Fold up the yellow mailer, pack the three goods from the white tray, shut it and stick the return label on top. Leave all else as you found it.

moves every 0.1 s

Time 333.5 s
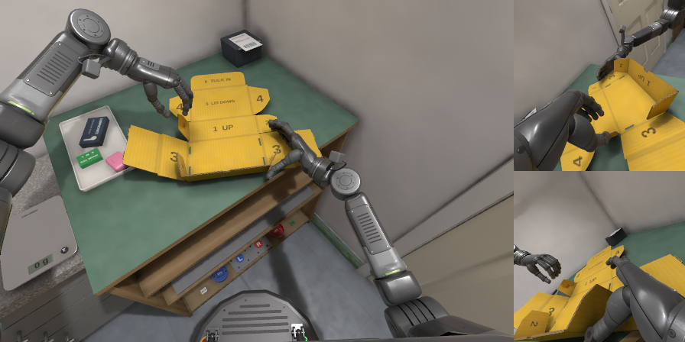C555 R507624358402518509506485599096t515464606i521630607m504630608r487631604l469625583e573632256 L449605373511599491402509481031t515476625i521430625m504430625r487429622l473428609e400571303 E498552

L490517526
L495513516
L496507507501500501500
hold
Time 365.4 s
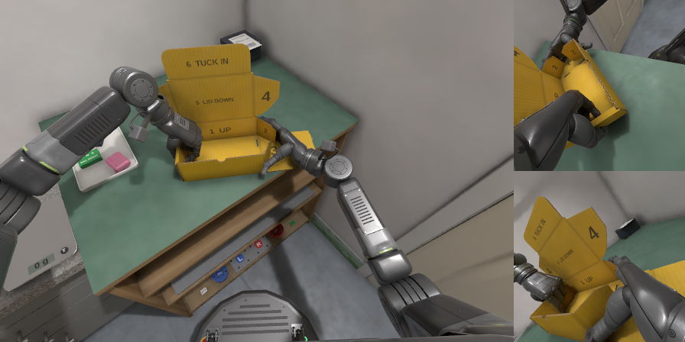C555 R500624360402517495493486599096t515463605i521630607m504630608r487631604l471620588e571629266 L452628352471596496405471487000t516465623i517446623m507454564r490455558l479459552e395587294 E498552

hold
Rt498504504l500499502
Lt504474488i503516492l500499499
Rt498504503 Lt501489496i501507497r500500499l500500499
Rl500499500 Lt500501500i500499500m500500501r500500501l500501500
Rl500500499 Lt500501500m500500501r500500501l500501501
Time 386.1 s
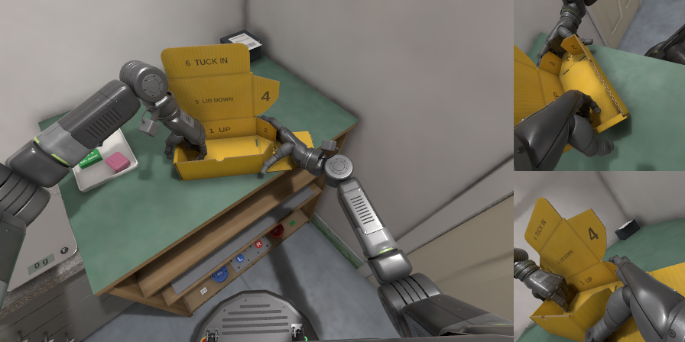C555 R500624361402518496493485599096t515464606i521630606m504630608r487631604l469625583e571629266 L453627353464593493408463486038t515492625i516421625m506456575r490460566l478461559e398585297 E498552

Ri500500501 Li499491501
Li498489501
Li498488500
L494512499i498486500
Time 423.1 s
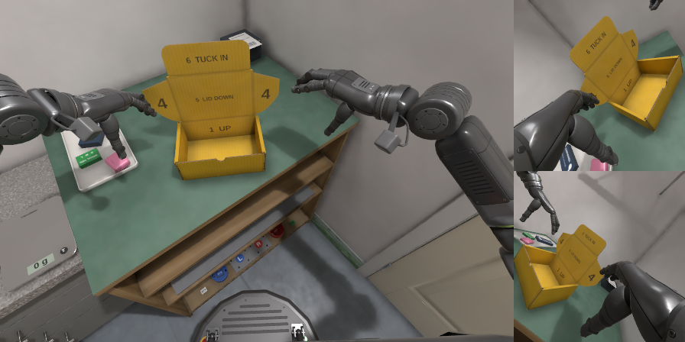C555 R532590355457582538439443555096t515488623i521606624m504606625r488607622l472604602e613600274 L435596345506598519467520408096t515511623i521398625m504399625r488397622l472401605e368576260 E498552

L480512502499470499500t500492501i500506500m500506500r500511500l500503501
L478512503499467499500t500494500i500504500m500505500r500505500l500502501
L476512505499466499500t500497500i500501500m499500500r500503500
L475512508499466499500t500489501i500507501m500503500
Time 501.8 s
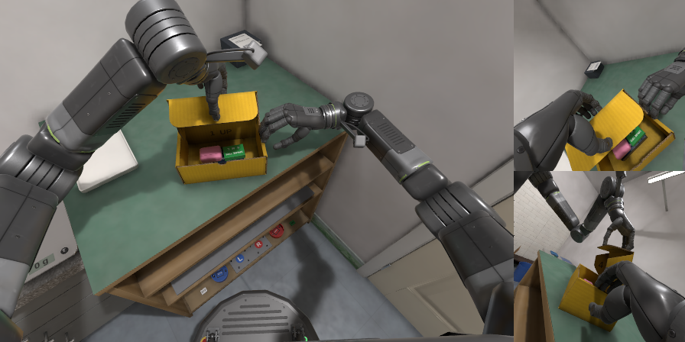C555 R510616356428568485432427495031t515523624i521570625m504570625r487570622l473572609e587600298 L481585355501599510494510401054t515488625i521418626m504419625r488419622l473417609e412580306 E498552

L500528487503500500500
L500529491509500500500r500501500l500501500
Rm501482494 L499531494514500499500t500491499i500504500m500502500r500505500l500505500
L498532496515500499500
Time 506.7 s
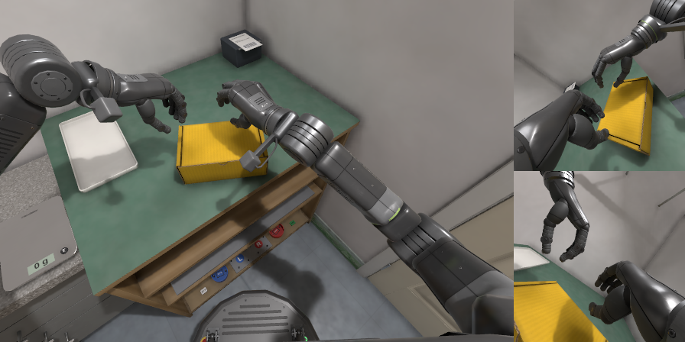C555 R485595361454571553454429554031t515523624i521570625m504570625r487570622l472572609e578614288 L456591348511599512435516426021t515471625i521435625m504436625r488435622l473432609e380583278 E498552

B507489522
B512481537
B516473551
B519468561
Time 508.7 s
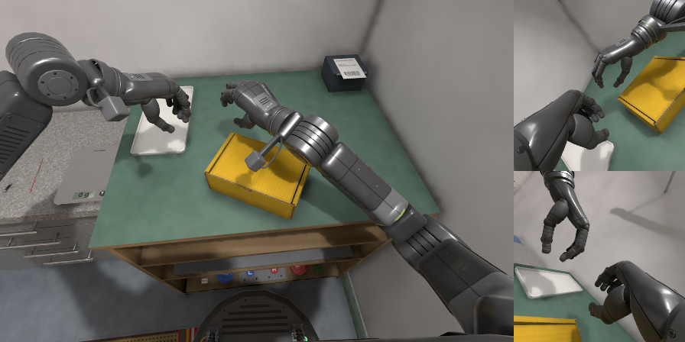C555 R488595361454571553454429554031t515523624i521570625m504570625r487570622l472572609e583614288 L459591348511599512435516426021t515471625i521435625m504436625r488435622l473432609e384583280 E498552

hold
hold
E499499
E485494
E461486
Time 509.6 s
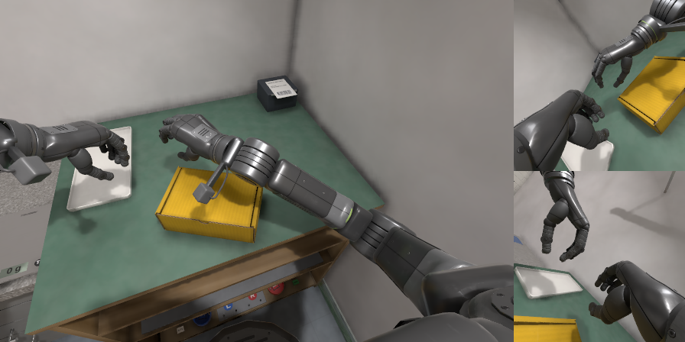C549 R455597351441571539441429539031t515523624i521570625m504570625r487570622l472572609e566615307 L430593331507599515457516411021t515471625i521435625m504436625r488435622l473433609e377584245 E482547

hold
hold
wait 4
Rt500497501i500504501m500497498
Rt500487502i498515502m500484488r500492497l501495499
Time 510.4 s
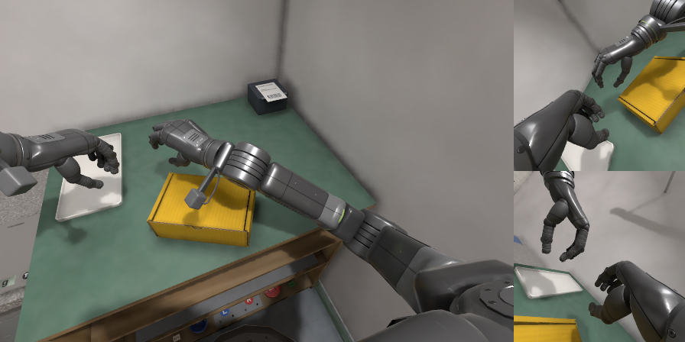C549 R452597350440571538440429538032t515523624i521571625m504569625r487570622l472572609e564616308 L428593329507599515459516410021t515471625i521435625m504436625r488435622l473433609e376584242 E481546

Rt500475501i496526501m501474469r501476479l504481491
Rt501472499i495526499m502478459r502471459l507467471
Rt500477497i496520496m501493467r503482453l505473457
Rm501499484r501494471l502489465
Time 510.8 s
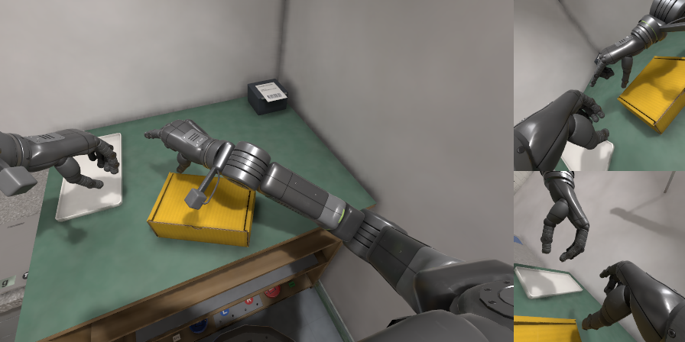C549 R452597350440571538440429538063t515493624i516601625m506543583r490540581l479539580e564616308 L428593329507599515459516410021t515471625i521435625m504436625r488435622l473432609e376584242 E481546

Rm501499494l500500480
Rm500499495r500500498l500500495
Rm500500496r500500498l500500498
Rr500500498l500500498
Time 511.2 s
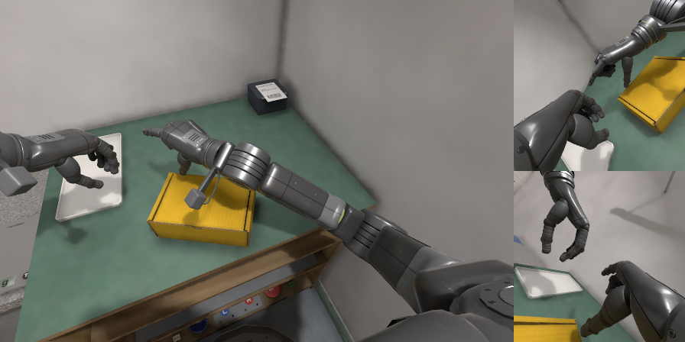C549 R452597350440571538440429538071t515488623i515606623m506543574r490540569l478539561e564616308 L428593329507599515459516410021t515471625i521435625m504436625r488435622l473433609e376584242 E481546

Rr500500498
Rr500500498
R507499506500504500500t500510501i499488502r500501498
R518499519499511500500t500515501i499482502
R528499529499517500500t500515501i500483501
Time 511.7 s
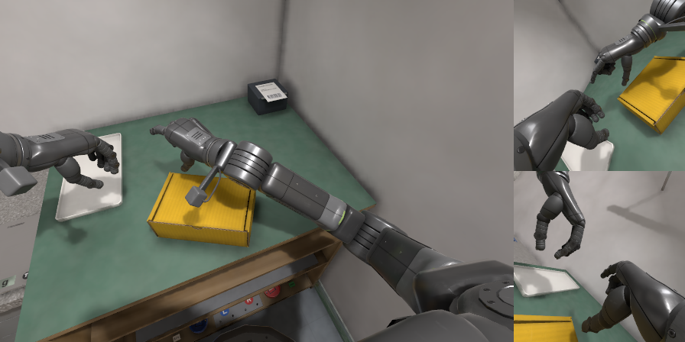C549 R455597354443571541443430542057t515497624i515595625m506543574r490540566l478539559e564617307 L428593329507599515459516410021t515471625i521435625m504436625r488435622l473432609e377584242 E481546

R532499534499520500500t500513500i500487500
R532499534499521499500t500514500i500488500
R532499535499521499500t500514500i500487500
R532499535499521500500t500512500i500488500
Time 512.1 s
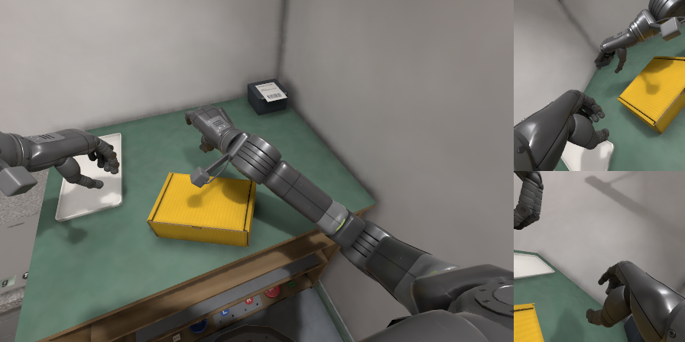C549 R468597368457572554456431558031t515514624i515578625m506543574r490541566l478539559e563620303 L428593329507599515459516410021t515471625i521435625m504436625r488435622l473432609e376584242 E481546

R532499535499521500500t500509500i500488500
R532499535499521499500t500508500i500495500e490500501
R532499536499521499500t500508500i500495500e490498504
R532498536499521499500t501506499i501491498m500500499r500500499e488497505
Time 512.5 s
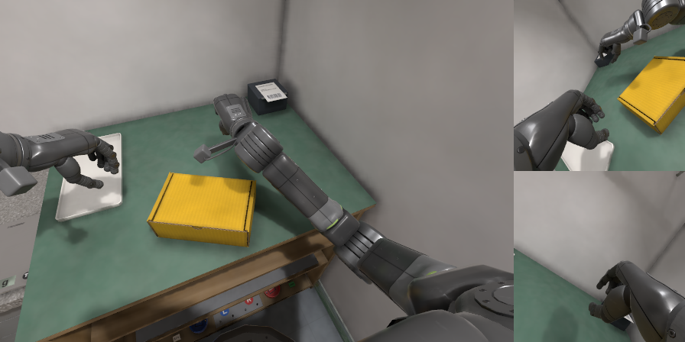C549 R482597383475574563474432569016t515525624i515568625m506543574r490541566l478539559e559620303 L428593329507599515459516410021t515471625i521435625m504436625r488435622l473433609e376584242 E481546

R531498536499521500500t500499500i500498500m500501500r500499500e485496506
R531499535499521500500t500502500i500497500
R531499535499521499500t501514497i502489497m500500498r500500498l501501498
R531499535499520499500t500501500i500501500m500500501r500501500l501500500e490487515
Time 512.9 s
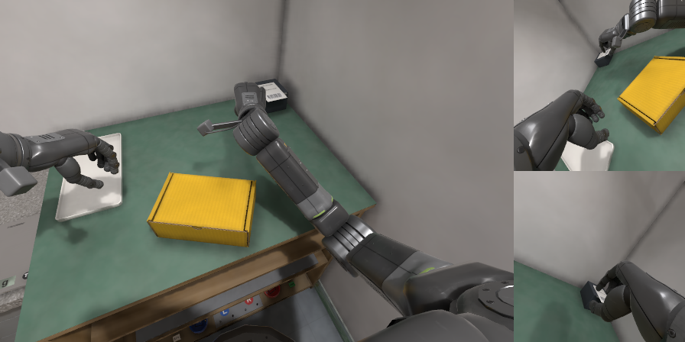C549 R495597398494575566495434575007t515530624i516561624m506544573r490540566l479539559e553618306 L428593329507599515459516410021t515471625i521435625m504436625r488435622l473433609e376584242 E481546

R531498536500520499500t500498501i499505501m500500501l500500501e496481521
R532499536500520499500r500500501e494481520
R530501535500520499500e489482518
R527505533501518499500t500499500e494480518
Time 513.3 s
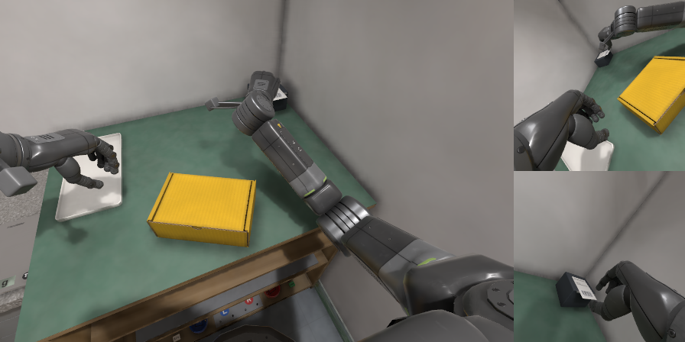C549 R508598413513576564516435574011t515528625i515565625m506544574r490540566l478539560e550611314 L428593329507599515459516410021t515471625i521435625m504436625r488435622l473433609e376584242 E481546

R523511529504515499500e498483515
R519519524507512497500e498491507
R511530517511507496500e497501499
R505535511513503495500
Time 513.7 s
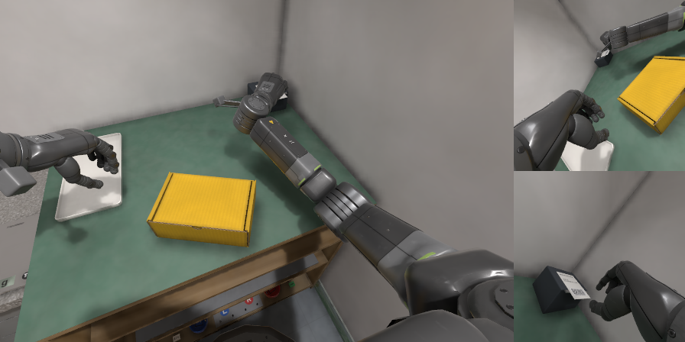C549 R516605424527569567526428564011t515528624i515565625m506544574r490540566l478539560e549606317 L428593329507599515459516410021t515471625i521435625m504436625r488435622l473433609e376584242 E481546

R502536506513501495500
R501528503510500496500
R500515501506499498500
hold
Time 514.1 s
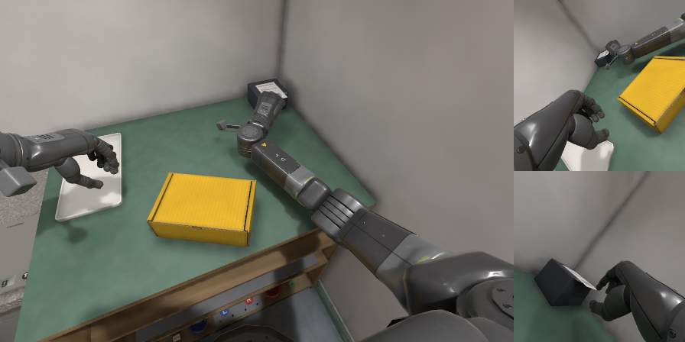C549 R516616426531558575522418554011t515528624i515565625m506544574r490540566l478539560e548609315 L428593329507599515459516410021t515471625i521435625m504436625r488435622l473433609e376584242 E481546

hold
hold
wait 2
R502498500
R503497500
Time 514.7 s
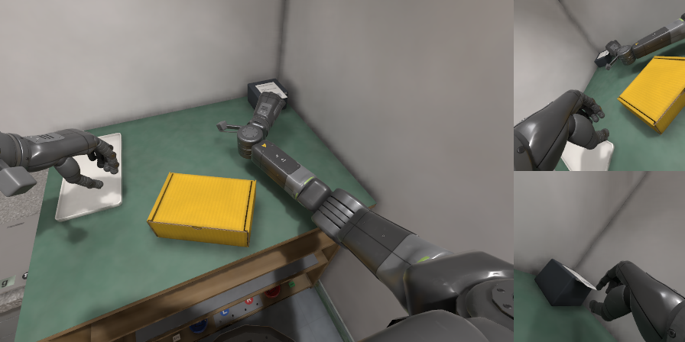C549 R516616426531557576521418553011t515528624i515565625m506544574r490540566l478539560e548609315 L428593329507599515459516410021t515471625i521435625m504436625r488435622l473433609e376584242 E481546

R503497500
R502498500
hold
hold
R501499500t500501500i500499500
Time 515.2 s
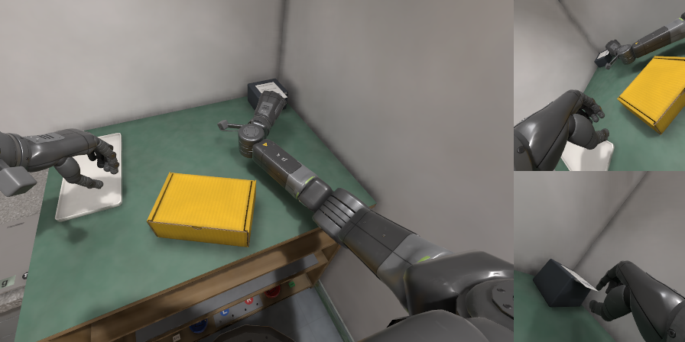C549 R517616426531557576521418553011t515528624i515565625m506544574r490540566l478539560e548608315 L428593329507599515459516410021t515471625i521435625m504436625r488435622l473433609e376584242 E481546

R501499506
R501499512
R501499516
R501499516
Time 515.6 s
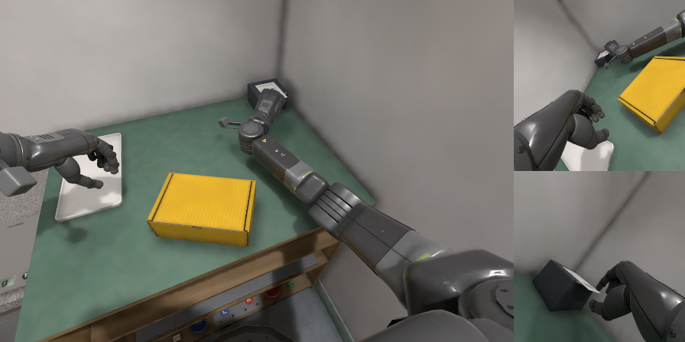C549 R517616431531557576521418553010t515529624i515564625m506544574r490540566l478539560e546605318 L428593329507599515459516410021t515471625i521435625m504436625r488435622l473433609e376584242 E481546

R501499516
R501498515
R502498510
hold
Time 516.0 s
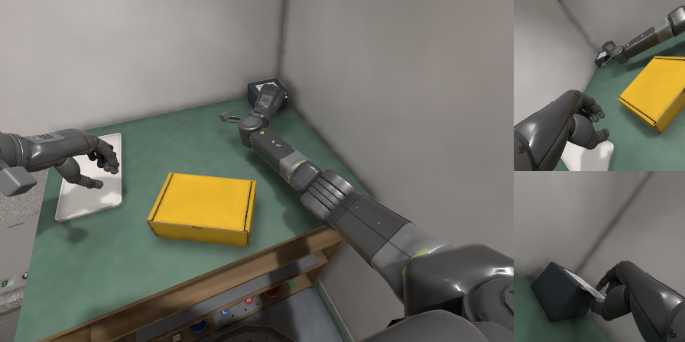C549 R517616437531557576521418553010t515529624i515564625m506544574r490540566l478539560e541600321 L428593329507599515459516410021t515471625i521435625m504436625r488435622l473433609e377584242 E481546

hold
hold
Rt500505500i501495500
hold
Rt500505500i501495500
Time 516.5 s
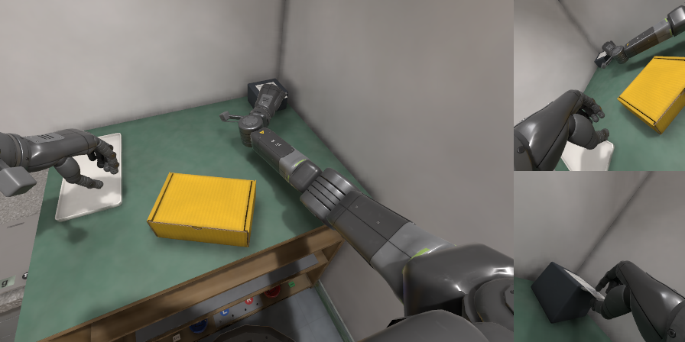C549 R517616437531557576521418553005t515532625i516561626m506544574r490540566l478539560e541600321 L428593329507599515459516410021t515471625i521435625m504436625r488435622l473433609e376584242 E481546

Rt500505500i500495500
Rt500505500i500495500
Rt500505500i500495500
Rt500505500i501494500
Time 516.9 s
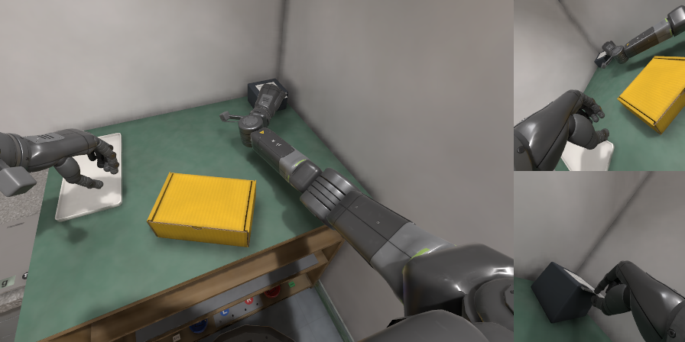C549 R517616437531557576521418553000t515538625i516556626m506544574r490540566l478539560e541600321 L428593329507599515459516410021t515471625i521435625m504436625r488435622l473432609e376584242 E481546

Rt499505500i500498500
Rt500502499i501496499
Rt500506497i501492497m500500498r500500498l501500498
Rt501508497i502489496m500500497r500500497
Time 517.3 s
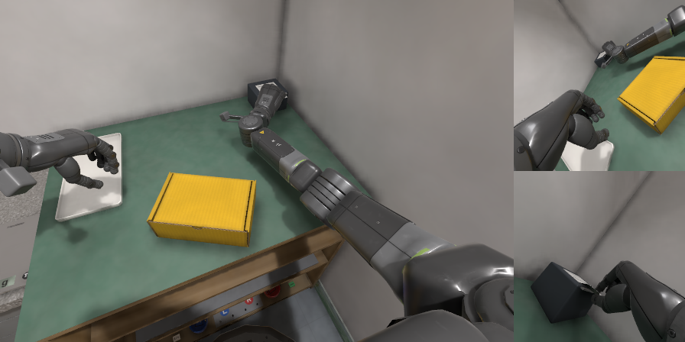C549 R517616437531557576521418553000t515539624i516554626m506544574r490540566l479539559e541600321 L428593329507599515459516410021t515471625i521435625m504436625r488435622l473433609e376584242 E481546

Rt500508497m500500497r500500497l501501497
Ri501491496m500500497r500500497
Rm500500497r500500497l501500497
Rm500500497r500500497l500500498
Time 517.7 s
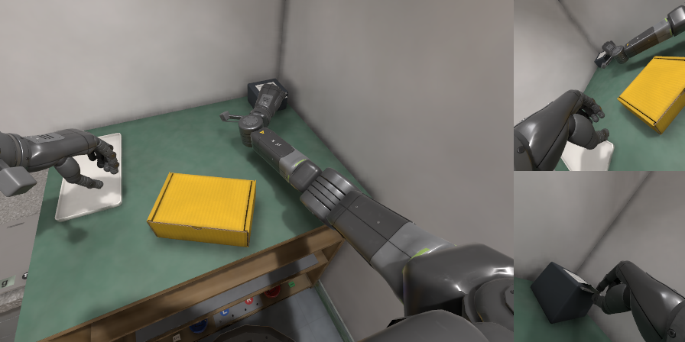C549 R517616437531557576521418553000t516541624i516554626m506544570r490540562l479540556e541600321 L428593329507599515459516410021t515471625i521435625m504436625r488435622l473432609e376584242 E481546

Rt500506498i502491497m500500497r500500497l500500498
Rm500500497r500500497l500500498
Rm500500497l500501498
Rm500500497r500501498l500501498
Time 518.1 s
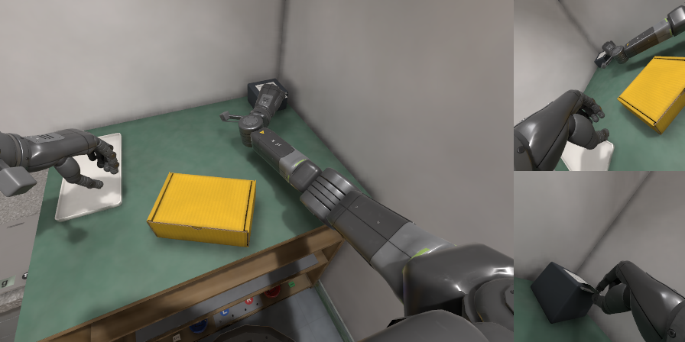C549 R517616437531557576521418553000t516541624i517554626m506544566r490540558l479540553e541600321 L428593329507599515459516410021t515471625i521435625m504436625r488435622l473432609e376584242 E481546

hold
Rm500501498r500501498l500501499
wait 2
R500494498m500500499r499502499l500501499
R500490496
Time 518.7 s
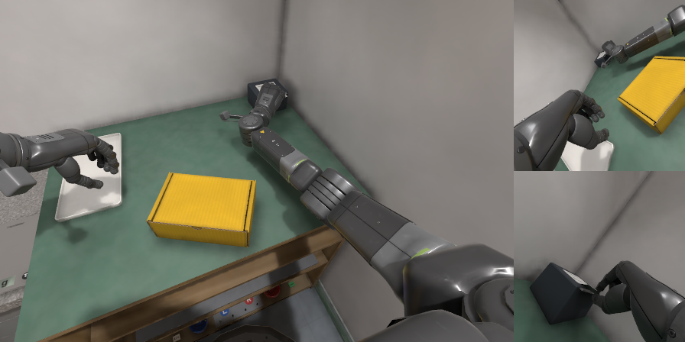C549 R517615437531557576521418553000t516541624i517554626m506545563r490542556l478542551e541600321 L428593329507599515459516410021t515471625i521435625m504436625r488435622l473432609e376584242 E481546

R500487495
R500485495
R501482496t499503499i500495498m500500501r500500501l501499501
R501480496t500501500i500497499m500499502r500499502l501499502
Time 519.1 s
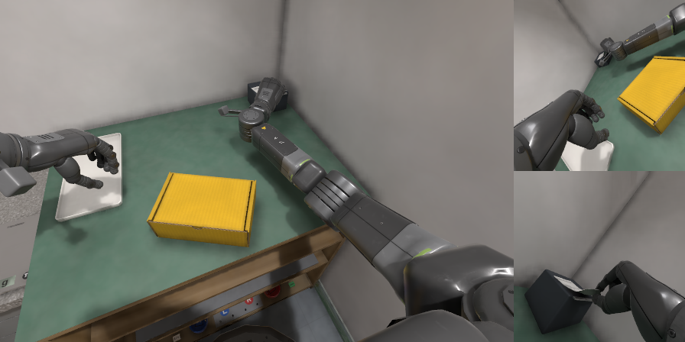C549 R517609435531557576521418553000t515541624i517552625m506545563r490543556l478542551e543601321 L428593329507599515459516410021t515471625i521435625m504436625r488435622l473432609e376584242 E481546

R501475496m500499503r500499503l501499503
R501471495m500499503
R501468495m500500503r500500502l500499502
R501471495
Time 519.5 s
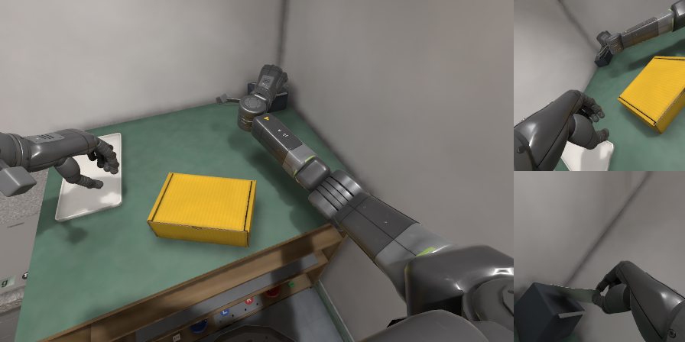C549 R517598434531557576521418553000t515540624i517552625m506544567r490542559l478541554e545601321 L428593329507599515459516410021t515471625i521435625m504436625r488435622l473433609e376584242 E481546

R501480496
hold
hold
hold
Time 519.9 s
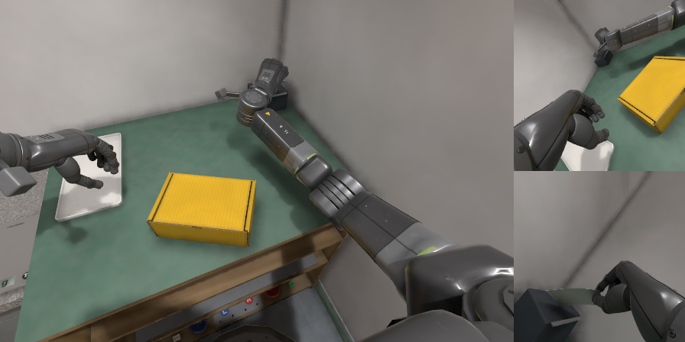C549 R517595433531557576521418553000t515540624i517552625m506544567r490542560l478540555e546600321 L428593329507599515459516410021t515471625i521435625m504436625r488435622l473432609e376584242 E481546

hold
R499487495
R497477489499499501500
R492473478494496502500e507502499
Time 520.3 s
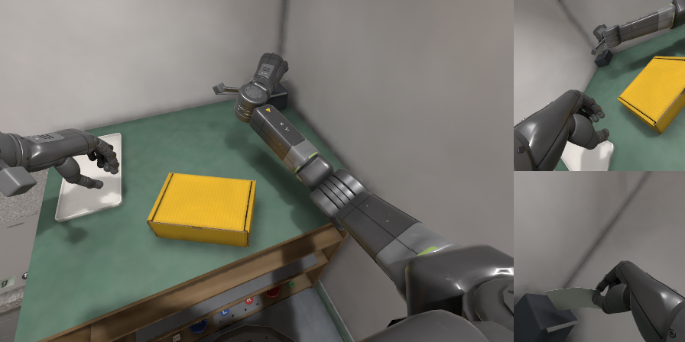C549 R516589430529558576521419554000t515540624i517552625m506544567r490542560l478540555e546600321 L428593329507599515459516410021t515471625i521435625m504436625r488435622l473433609e376584242 E481546

R488477468488493503500
R484479459484489505500t501503499
R483484457482487506500
R488490471487491504500t501504499i500496499
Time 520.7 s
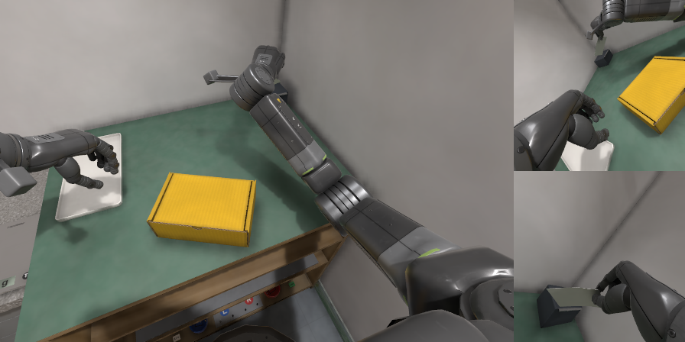C549 R509582414514575565517434573000t515540624i517553625m506544567r490542560l478540555e549603320 L428593329507599515459516410021t515471625i521435625m504436625r488435622l473432609e376584242 E481546

R495496488t501505498i500495498m500500499r500500499l501500499
Rt501504499i500496499
R501499500500500500500t501503499i500497499
Rm500500501r500500501
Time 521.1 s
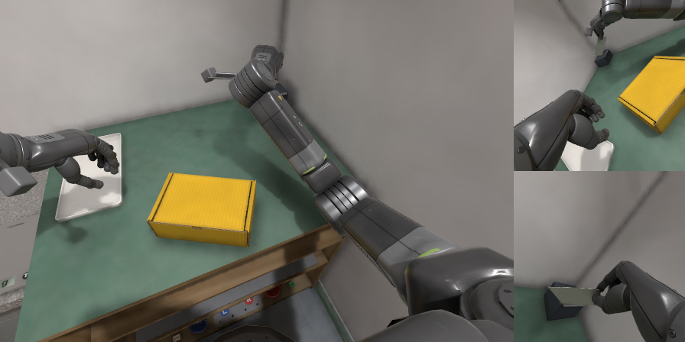C549 R508582413514577563516436575000t515540624i516552625m506544567r490542559l479540554e548603319 L428593329507599515459516410021t515471625i521435625m504436625r488435622l473433609e377584242 E481546

Rl500500501 B498503496
B493512486
B486526472
B480539459
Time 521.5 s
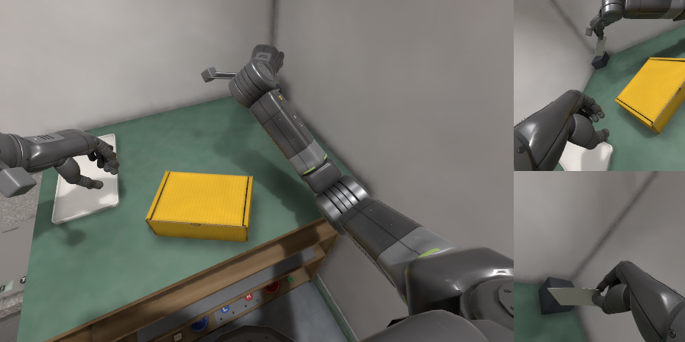C549 R507583412513577563516436575000t515540624i516552625m506544568r490542560l478540555e547603320 L428593328506599514459516410021t515471625i521435625m504436625r488435622l473432609e376584240 E481546

B476548448
B474553443
B473555440
B475552445
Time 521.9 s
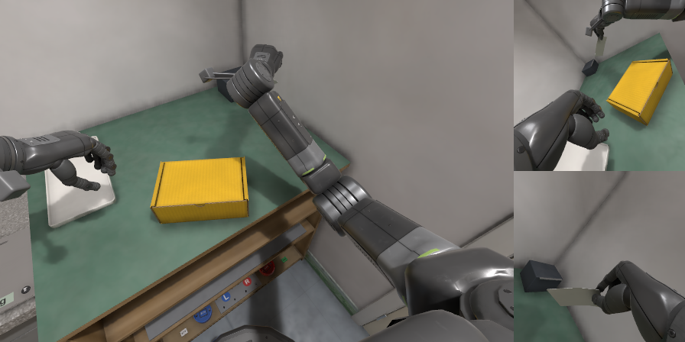C549 R506582411513577563516436575000t515540624i516552625m506544568r490542560l478540555e545604321 L427592327506599515459516410021t515471625i521435625m504436625r488435622l473433609e375584238 E481546

B478544454
B482534465
B489521477
hold
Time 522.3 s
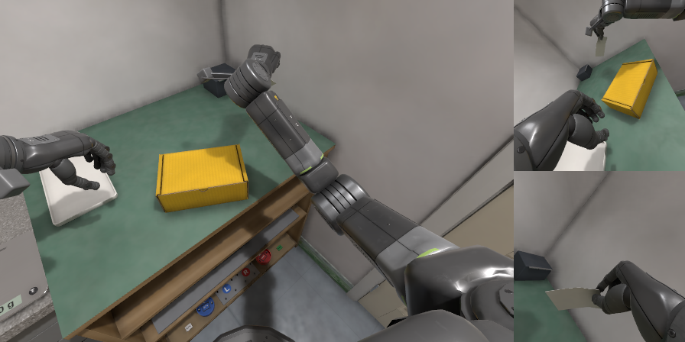C549 R505582413514576563516435575000t515540624i516552625m506544568r490542560l478540555e545603320 L426593329507599515459517410021t515471625i521435625m504436625r488435622l473433609e374584240 E481546

hold
hold
hold
hold
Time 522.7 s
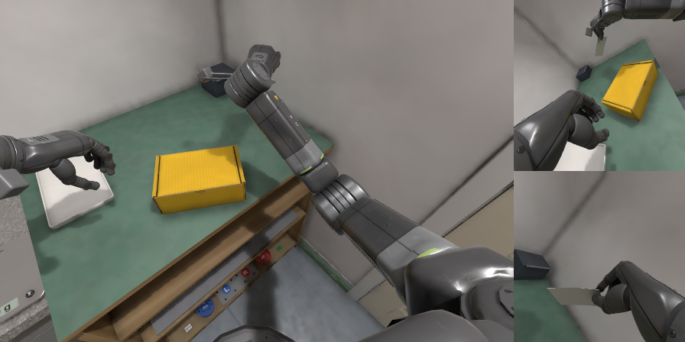C549 R505583412513577563516436575000t515540624i516552625m506544568r490542560l478540555e543603318 L425593328506599515459516410021t515471625i521435625m504436625r488435622l473433609e372584239 E481546

hold
hold
R501501500
hold
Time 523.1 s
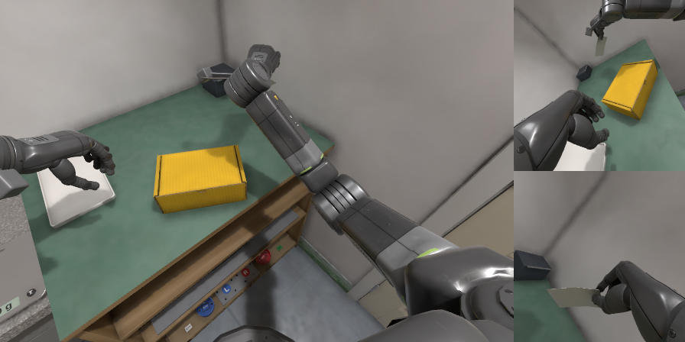C549 R505582412513577563516436575000t515540624i516552625m506544568r490542560l478540555e543603319 L425593328507599515459516410021t515471625i521435625m504436625r488435622l473433609e372584239 E481546

hold
hold
E512500
E534500
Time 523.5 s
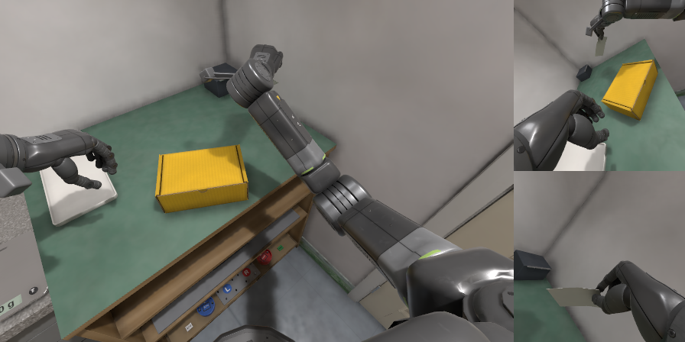C549 R507582412514577563517436575000t515540624i516552625m506544568r490542560l478540555e544603318 L426593329507599515458516411021t515471625i521435625m504436625r488435622l473433609e372584240 E481546

E556500
E561500
E545500
hold
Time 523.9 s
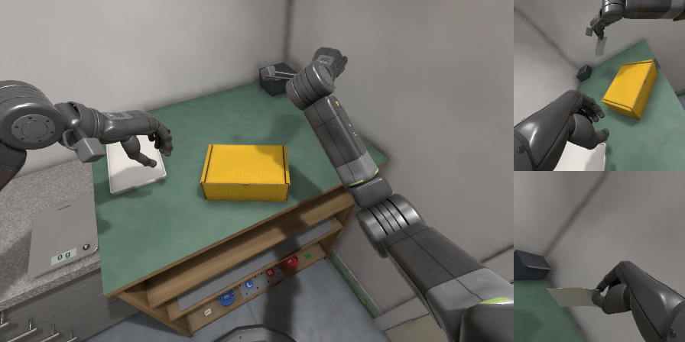C549 R548582406528577558534436569000t515540624i516552625m506544568r490542560l478540555e563603306 L450593344510599513439516423021t515471625i521435625m504436625r488435622l473433609e378584270 E495546

hold
hold
hold
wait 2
R488495489489494504500
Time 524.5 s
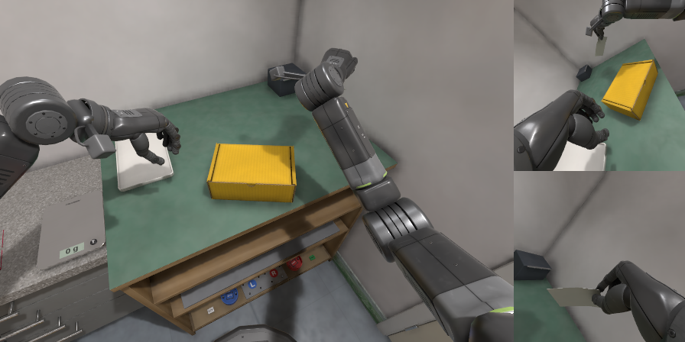C549 R551582406529577557535436568000t515540624i516552625m506544568r490542560l478540555e564603305 L453593345510599513437516424021t515471625i521435625m504436625r488435622l473433609e378584273 E496546

R476491478478488508500e506482512
R469487472475482509500e507477514
R470491472477480508500t502504499e506483509
R472494473484476506500t502505498i501496498m500500499r500500499
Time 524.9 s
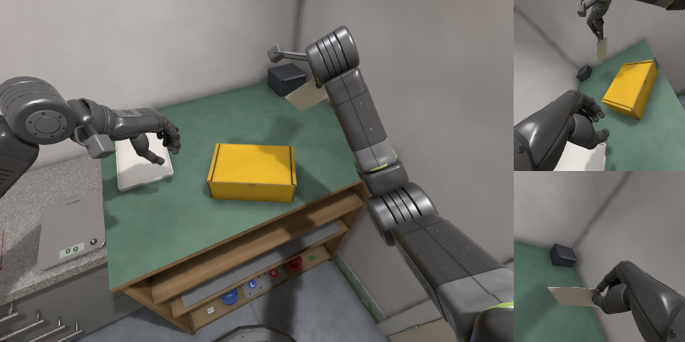C549 R541580395510593535523463590000t515540624i516552625m506544568r490542560l478540555e564596310 L453593345510599513437516424021t515471625i521435625m504436625r488435622l473433609e378584273 E496546

R474496475492472504500t502506498i501495498l501500499
R477499476499469502500i501494498m500500498r500501498l500501498
R478500477503467502500t502507498i501493498m500500497r500501498
R478501477504466502500r500501498l500501498
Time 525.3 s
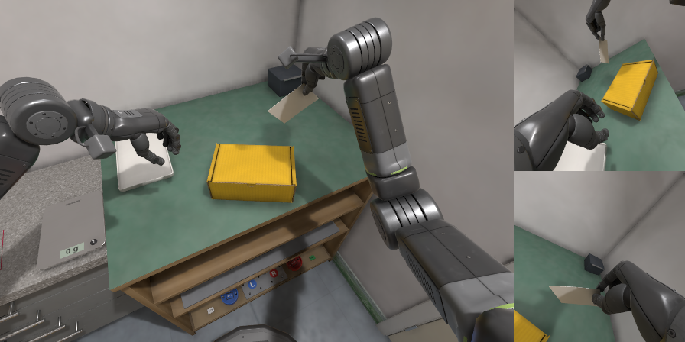C549 R530579386493595531485468594000t516541624i517552625m506544566r490542558l478541553e567599307 L453593345510599513437516424021t515471625i521435625m504436625r488435622l473433609e378584273 E496546

R478500477505465502500m500501498r500501498
R478500478505466503500m500501498
R477501478505466503500
R477502478507469502500
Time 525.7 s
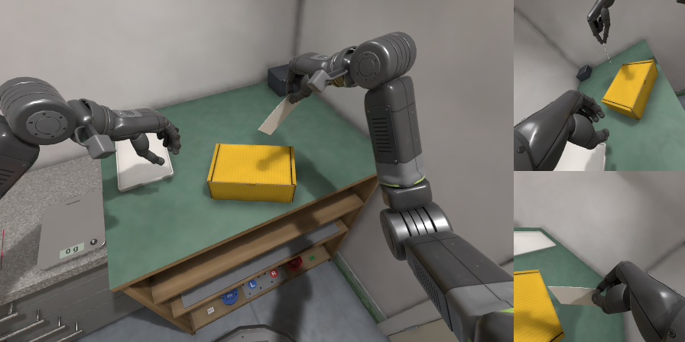C549 R521578377475592530444461574000t516541624i517552625m506545563r490543557l478542552e571603304 L453593345510599513437516424021t515471625i521435625m504436625r488435622l473433609e378584273 E496546

R476505477511472502500
R476508475517479502500
R475511473523485503500
R474515471529491504500e499543456
